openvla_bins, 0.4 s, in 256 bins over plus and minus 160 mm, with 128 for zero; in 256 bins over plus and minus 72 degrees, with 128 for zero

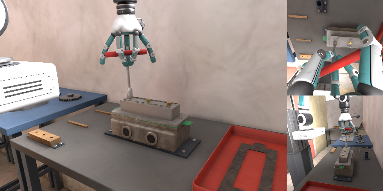R -53 -117 733, 3 96 26, 9 26 -96, 9, tips 0 -13 147, 89 -29 145, 7 8 146, -8 11 148, -89 -29 145. Camera 350, -4 -96 -27

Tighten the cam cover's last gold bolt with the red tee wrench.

126 89 117 128 129 127 61 128 117 128 142 123 119 135 138 128 122 137 127 114 124 119
